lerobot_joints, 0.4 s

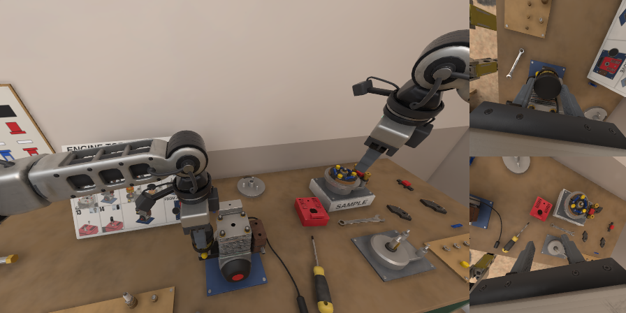R joints 107 77 -86 117 -93 98 3, 409 -362 317, 28 -11 -95, 54 -80 25, 53. L joints 83 21 -86 105 -95 93 -4, 382 24 177, 0 0 -100, 100 3 0, 50. Torso joints 450. Base. Camera 128 -14 542, 82 -13 -55, -16 -99 0
{"right_j1.pos": 106.6, "right_j2.pos": 76.9, "right_j3.pos": -85.6, "right_j4.pos": 116.5, "right_j5.pos": -92.7, "right_j6.pos": 98.1, "right_j7.pos": 2.9, "right_grip.pos": 48, "left_j1.pos": 83.4, "left_j2.pos": 20.7, "left_j3.pos": -86.1, "left_j4.pos": 105.4, "left_j5.pos": -95.4, "left_j6.pos": 93.0, "left_j7.pos": -4.0, "left_grip.pos": 46, "t1.pos": 449.6, "forward.pos": 0.0, "left.pos": 0.0, "turn_left.pos": 0.0}

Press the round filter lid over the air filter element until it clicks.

{"right_j1.pos": 106.6, "right_j2.pos": 76.9, "right_j3.pos": -85.6, "right_j4.pos": 116.5, "right_j5.pos": -92.7, "right_j6.pos": 98.1, "right_j7.pos": 2.9, "right_grip.pos": 48, "left_j1.pos": 82.0, "left_j2.pos": 20.9, "left_j3.pos": -87.4, "left_j4.pos": 105.2, "left_j5.pos": -97.1, "left_j6.pos": 91.6, "left_j7.pos": -4.2, "left_grip.pos": 37, "t1.pos": 449.6, "forward.pos": 0.0, "left.pos": 0.0, "turn_left.pos": 0.0}
